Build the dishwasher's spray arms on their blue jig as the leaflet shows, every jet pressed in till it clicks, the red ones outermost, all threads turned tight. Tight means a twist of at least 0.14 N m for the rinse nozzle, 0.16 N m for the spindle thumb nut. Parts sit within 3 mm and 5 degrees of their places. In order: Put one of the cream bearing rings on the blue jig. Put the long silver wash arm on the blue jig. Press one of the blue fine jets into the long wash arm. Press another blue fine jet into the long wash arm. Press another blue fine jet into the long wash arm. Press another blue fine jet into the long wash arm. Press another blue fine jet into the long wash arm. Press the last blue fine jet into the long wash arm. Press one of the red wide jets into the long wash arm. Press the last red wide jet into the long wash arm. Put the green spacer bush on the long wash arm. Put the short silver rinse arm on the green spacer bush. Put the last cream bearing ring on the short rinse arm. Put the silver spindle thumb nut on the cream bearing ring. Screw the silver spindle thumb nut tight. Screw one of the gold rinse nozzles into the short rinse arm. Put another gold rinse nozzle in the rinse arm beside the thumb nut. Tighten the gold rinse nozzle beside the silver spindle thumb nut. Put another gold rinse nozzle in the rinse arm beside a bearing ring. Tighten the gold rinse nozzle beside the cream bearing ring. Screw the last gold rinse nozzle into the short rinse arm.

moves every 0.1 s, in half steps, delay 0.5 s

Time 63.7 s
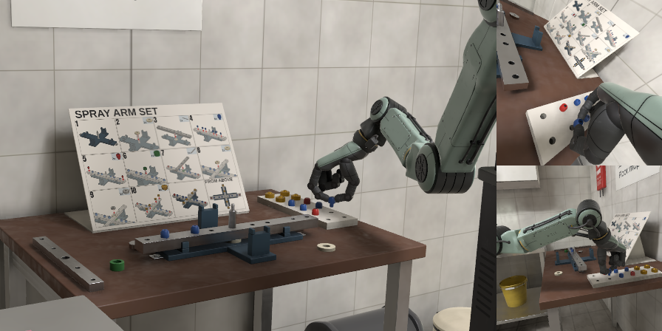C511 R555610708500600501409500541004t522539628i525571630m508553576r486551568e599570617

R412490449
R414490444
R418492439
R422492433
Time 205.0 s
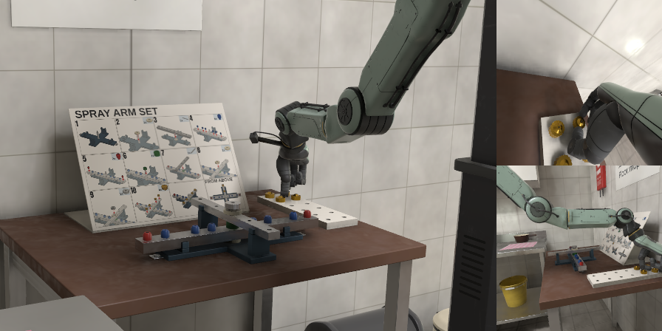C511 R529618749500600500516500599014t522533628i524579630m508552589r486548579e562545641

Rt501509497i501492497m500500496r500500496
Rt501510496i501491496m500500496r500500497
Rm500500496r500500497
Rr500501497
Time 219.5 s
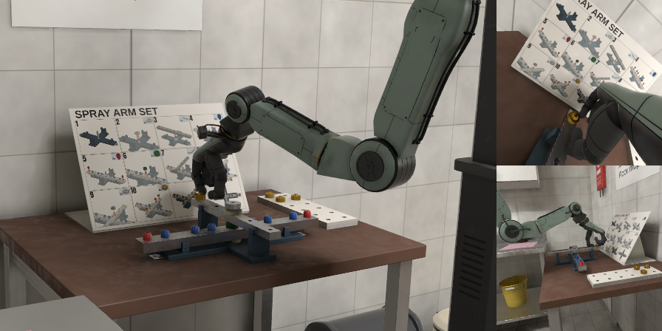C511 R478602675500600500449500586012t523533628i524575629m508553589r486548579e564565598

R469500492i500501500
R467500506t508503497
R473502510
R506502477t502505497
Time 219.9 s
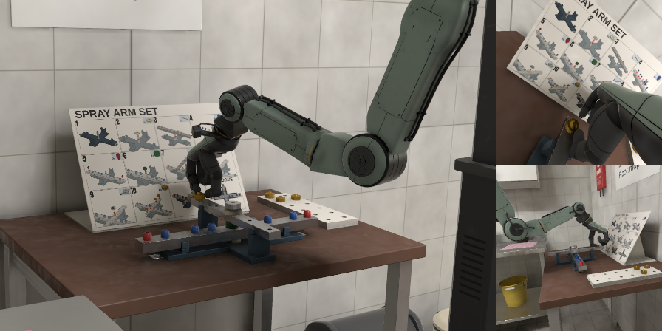C511 R476603677500600500449500586015t517532630i523579630m508553589r486548579e561563601

R535500443t500503499
R532498458t497500501
R513498495t496498501
R509504518i500496498
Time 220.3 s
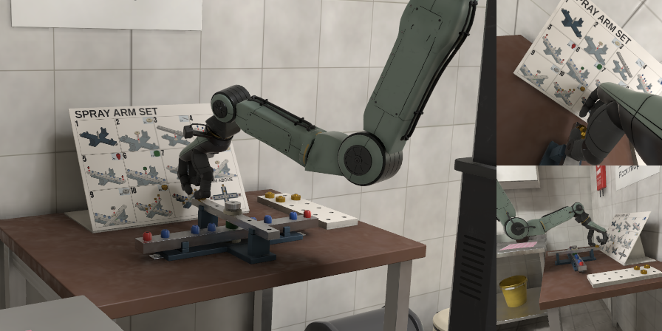C511 R471602675500600500448500586016t526531629i523580631m508553589r486548579e559563601

R517504523
R526500516i499496499
R530500505
R524500494
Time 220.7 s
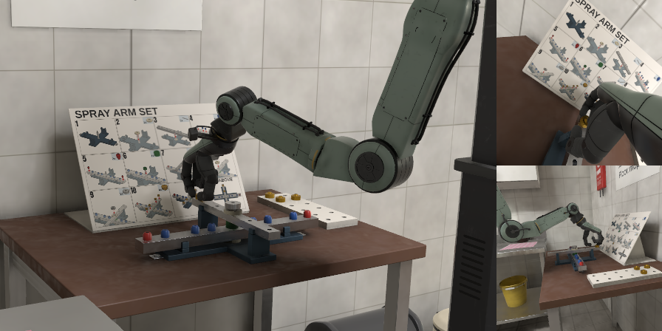C511 R474602668499600501448499586015t525534628i523584632m508553589r486548579e563565597

R517502493i501494498
R492504527i501493498
R468504555i501492497
R473502539i500498499
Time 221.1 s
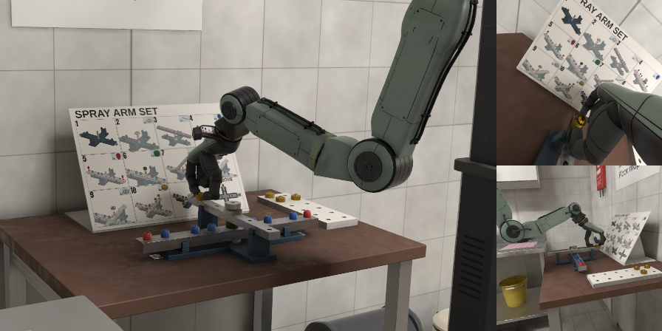C511 R477603672500600500449500586016t523533628i523583631m508553589r486548579e564565598

R488500502t501502500i500502501
R487498484t503503499
R481500481t505502499
R474500484t507502499i500501500
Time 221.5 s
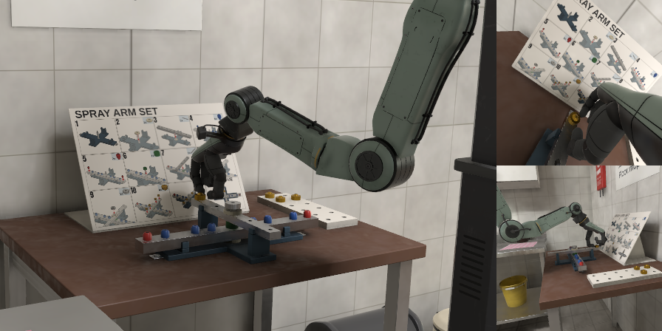C511 R478603676500600500449500586014t523532628i523578630m508553589r486548579e564565599

R468500490t510502499
R463500499
R462502502t513504497
R475502486t514506496
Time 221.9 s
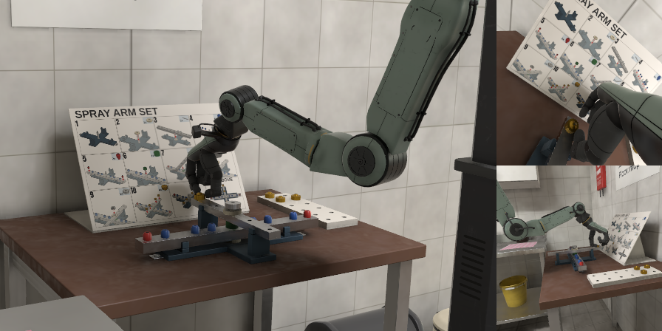C511 R476603677500600500449500586015t516532629i523579630m508553589r486548579e561563602

R490504472t516507495
R506508486t512507495
R522506507t499500500
R522498511t495498502
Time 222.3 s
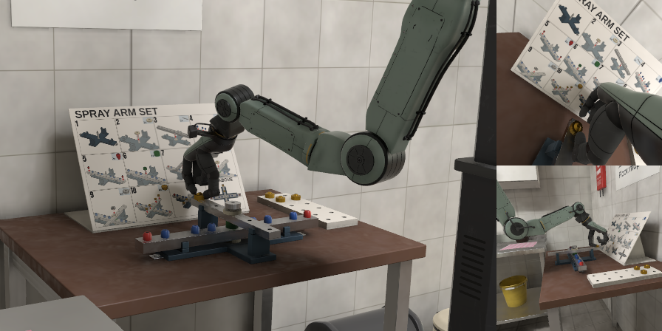C511 R474602676501600500448501586018t513529631i523580630m508553589r486548579e559563602

R513496507t494497502
Rt496498501
Rt498499501
R496502497
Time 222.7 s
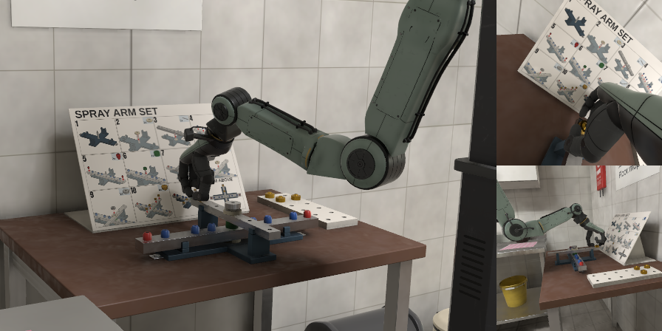C511 R473604672500600500448500586012t529536626i523580630m508553589r486548579e561564599

hold
Ri500497500
Ri500495500
hold
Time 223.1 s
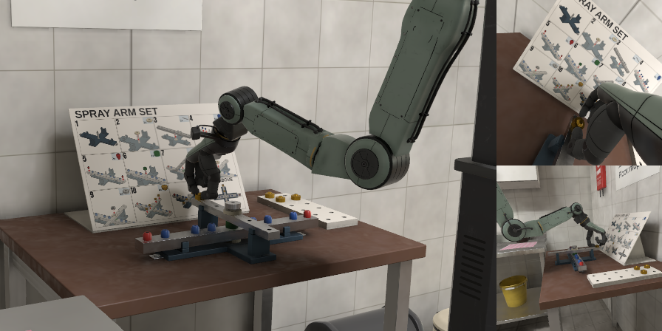C511 R475603674500600500449500586015t523533628i523580630m508553589r486548579e562564600

Ri500495500
R500500500500502500500i501495500
Rt500503499i500498499
R502500499500504500500t501510496i502493496m500500497r500501497
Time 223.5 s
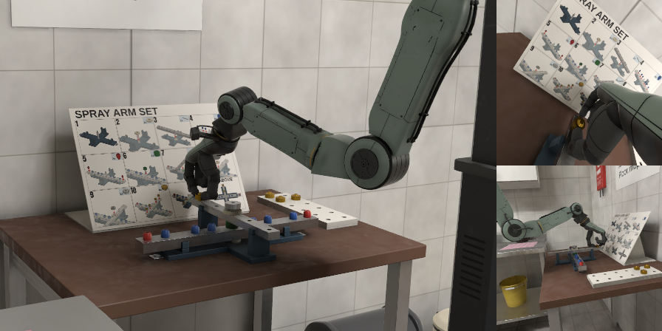C511 R475603674500600500449500586014t522532629i523578630m508553589r486548579e562564600

R502500499500506500500t501516494i502488493m500500496r500500496
R500498500500514500500t502516493i503486492
R500498500500524500500t502517493i503484492m500500496r500500497
R500498500500536500500m500500496r500500497
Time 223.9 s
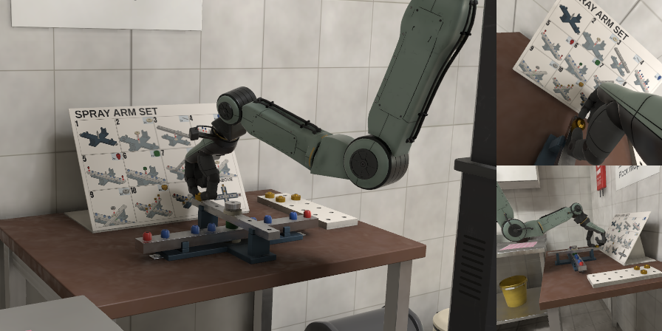C511 R475603674500600500449500586012t522532629i524573631m508553589r486548579e562564600

R500500500500546500500t503515494i502485493m500500496r500500497
R502500499500552500500t504517492i502483491m500500496r500501497
R502500499499556498500t505518491i502482489m500500496r500501497
R502500499499556498500r500501497
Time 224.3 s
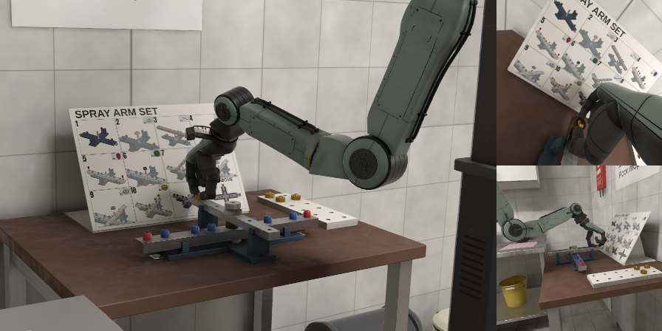C511 R475603673500600500457500590009t522536628i525574630m508553586r486548576e561564599

R501500497499556498500m500501497r500501497
R501500497499548498500i503482490
R499500498499536498500
R499500498500522500500t508518491m500500499r500502499
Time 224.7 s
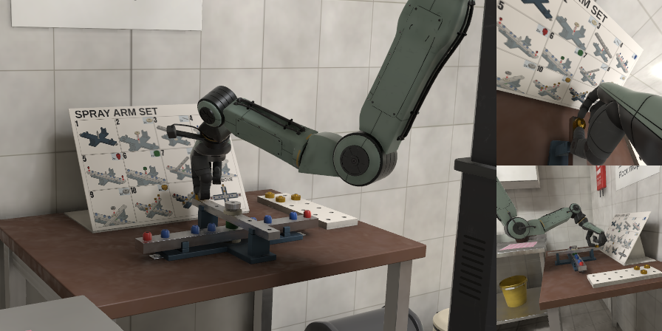C511 R475603673499600500491500600008t519536629i526574631m508553580r486549572e556562599

hold
R497500499497502499500
hold
hold
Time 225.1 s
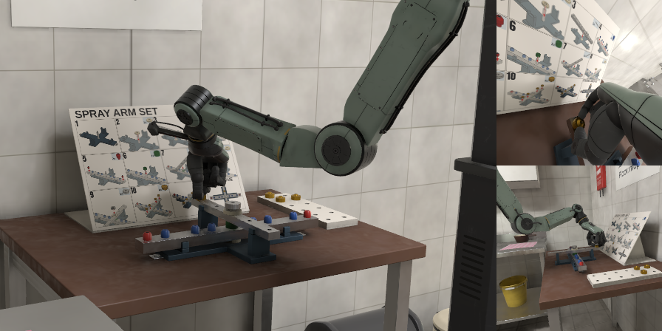C511 R476603673500600500528500596008t518536629i524573631m508554577r486550568e547558602

hold
R497500499500518500500
R499500498500532500500
R497500499500524500500
